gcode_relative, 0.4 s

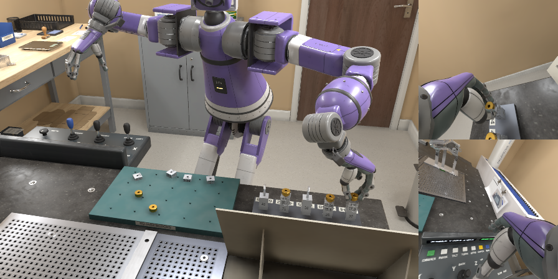R 351 -333 272, 0 0 -100, 95 -30 0, 96, tips 15 -12 123, 21 106 124, 4 106 125, -13 107 122. L 373 563 100, 0 0 -100, 66 -75 -1, 14, tips 16 -32 124, 24 -61 125, 6 -61 124, -10 -41 63. Camera 1225 640 695, -76 -44 -48, -50 87 -1

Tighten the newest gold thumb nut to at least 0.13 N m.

T1 G91 G1 X0.0 Y0.1 Z0.0
T2 G91 G1 X-0.2 Y0.4 Z-0.3 A-0.4 B-0.1 C-44.2 S0.0
T2 M100 (thumb) 0.4 -1.2 -0.4
T2 M100 (ring) 0.0 -0.1 -4.3
